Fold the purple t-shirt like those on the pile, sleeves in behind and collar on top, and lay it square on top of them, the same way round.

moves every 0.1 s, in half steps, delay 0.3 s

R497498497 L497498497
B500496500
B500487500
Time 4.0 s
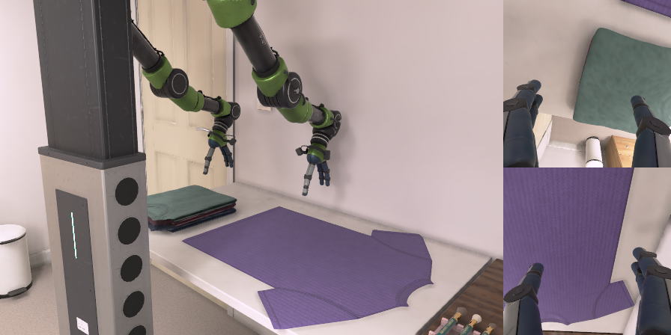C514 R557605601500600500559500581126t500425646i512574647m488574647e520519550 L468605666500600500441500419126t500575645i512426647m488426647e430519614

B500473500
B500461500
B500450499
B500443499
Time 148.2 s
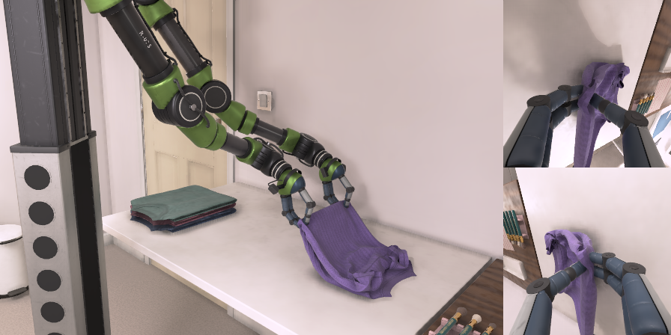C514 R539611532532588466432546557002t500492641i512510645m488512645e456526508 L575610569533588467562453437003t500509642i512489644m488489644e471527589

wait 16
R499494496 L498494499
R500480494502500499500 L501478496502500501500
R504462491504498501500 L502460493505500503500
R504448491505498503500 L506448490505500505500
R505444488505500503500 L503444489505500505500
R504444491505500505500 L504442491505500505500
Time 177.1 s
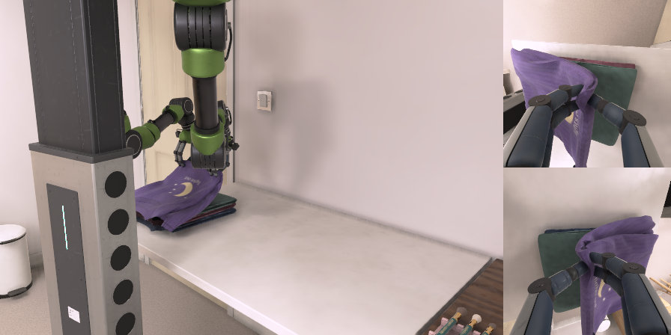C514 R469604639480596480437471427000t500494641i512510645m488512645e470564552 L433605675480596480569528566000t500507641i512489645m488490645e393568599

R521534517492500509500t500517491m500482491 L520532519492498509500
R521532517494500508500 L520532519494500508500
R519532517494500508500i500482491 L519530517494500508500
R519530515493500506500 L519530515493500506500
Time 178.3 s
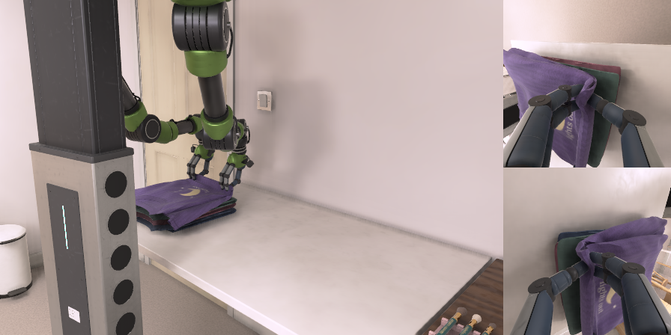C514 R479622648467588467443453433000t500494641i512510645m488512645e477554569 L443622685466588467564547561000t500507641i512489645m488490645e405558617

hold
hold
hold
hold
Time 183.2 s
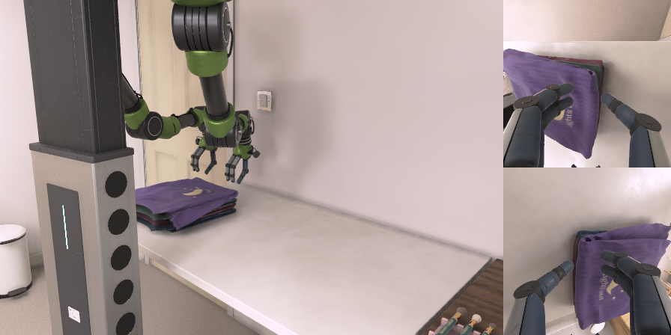C514 R486613654474593472445463425039t500471646i512528646m488527647e479552570 L448613690474593472570538561040t500529646i512472647m488472647e407556620

hold
hold
hold
R499498498
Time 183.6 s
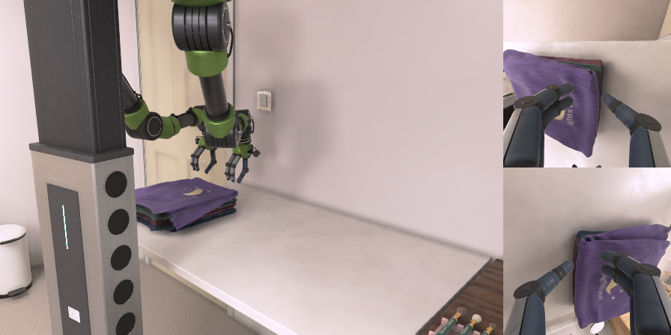C514 R486613654475593473446463425039t500471646i512528646m488527647e478552570 L449613690475593472570537561040t500529646i512472647m488472647e406556620

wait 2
R499496498 L499496498
R499486498e501486504 L499486498e502486501
R499470498e501470504 L499472496e502470501
R499452498e501454504 L499454496e502454501
R499438496e501446504 L501438496e503446503
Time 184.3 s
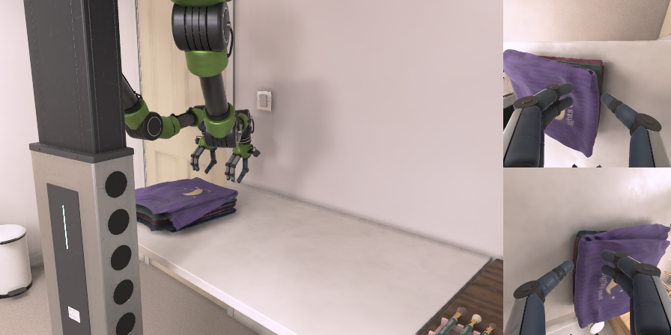C514 R486613654475593473446463425039t500471646i512528646m488527647e478552570 L449613690475593472570537561040t500529646i512472647m488472647e406556620

R499436496e501444504 L501434498e503444503
R499442496e501444504 L501440498e503444503
R501446498e502444506 L499444498e503444503
R501446498e504444505 L499446498e503444503
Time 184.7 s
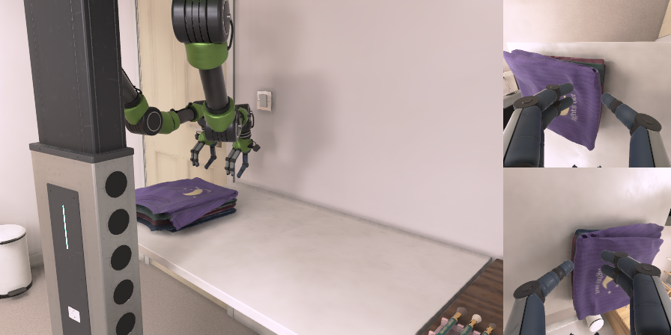C514 R486606655475593473446463425039t500471646i512528646m488527647e478547570 L448607690475593472570537561040t500529646i512472647m488472647e406550620

R501446498e503444503 L499446498e503444503
R499448498e501444504 L499448498e503444503
R499452496e501444504 L499452496e503446503
R499464496e502448506 L499464496e503448503
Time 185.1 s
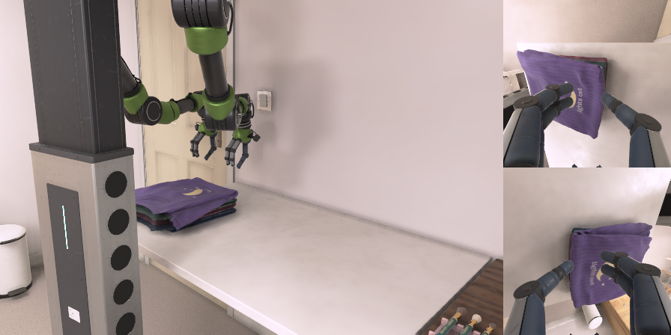C514 R486597654475593473446463425039t500471646i512528646m488527647e478538570 L449597690475593472570537561040t500529646i512472647m488472647e406541620

hold
hold
R501496498 L501496498
hold
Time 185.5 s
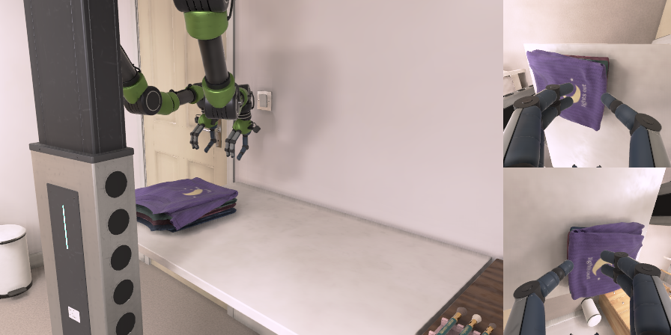C514 R486589655475593473446463425039t500471646i512528646m488527647e478529570 L448589690475593472570537561040t500529646i512472647m488472647e406533620

hold
hold
hold
B496504500
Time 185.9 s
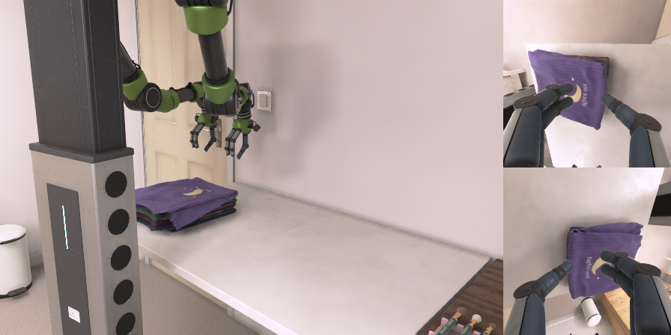C514 R486588654475593473446463425039t500471646i512528646m488527647e478527570 L448588690475593472570537561040t500529646i512472647m488472647e406531620

B486512500
B473521500
R488494495 B463529499
B457534499
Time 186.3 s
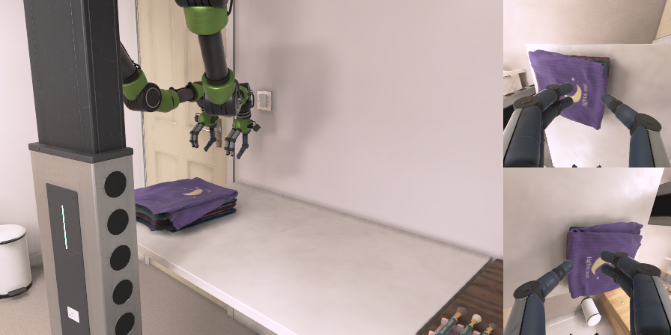C514 R485588654474593473446463425039t500471646i512528646m488527647e478527570 L448588690474593472570538561040t500529646i512472647m488472647e406531619

B455536500
B459532500
B468525500
B481516500
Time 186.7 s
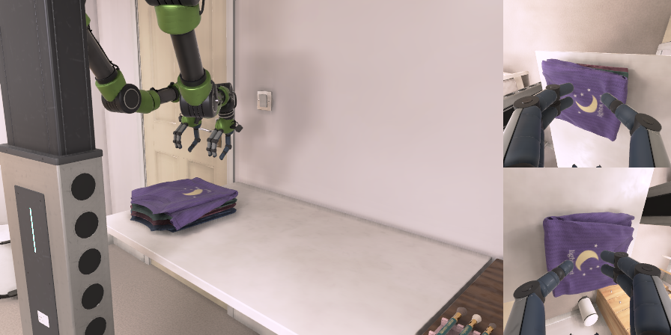C514 R465587647475593473446463425039t500471646i512528646m488527647e461528564 L428588683475593473570537561040t500529646i512472647m488472647e389531613

L515502502501500502500
hold
hold
hold
